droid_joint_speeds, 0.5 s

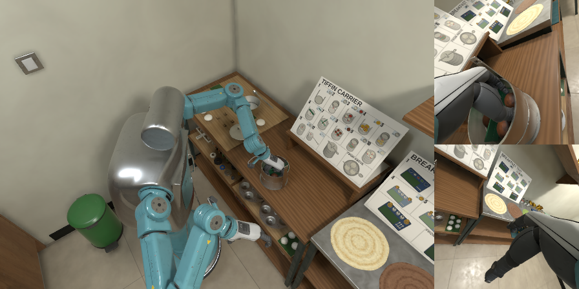R joints 63 74 -15 140 80 -102 53, 401 -313 1052, 0 0 -100, 100 0 0, 96, tips 15 -12 123, 21 106 124, 4 106 125. L joints 93 34 -100 110 43 -67 78, 537 93 829, -2 -1 -100, -98 17 2, 23, tips 15 -21 125, 15 -74 125, 6 -43 72. Torso joints 228. Base. Camera 389 -669 1947, -9 65 -75, 100 4 -9

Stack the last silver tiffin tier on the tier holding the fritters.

[0.00, 0.00, 0.00, 0.00, 0.00, 0.00, 0.00, 0.00, 0.000, 0.000, 0.000, 0.000, 0.000, 0.000, 0.000, 0.000, 0.000, 0.12, 0.14, 0.04, 0.11, 0.10, -0.04, -0.13, 0.76, 0.000, 0.000, 0.000, 0.000, 0.002, 0.000, 0.000, 0.001, 0.005, 0.000, 0.000, 0.000, 0.000]
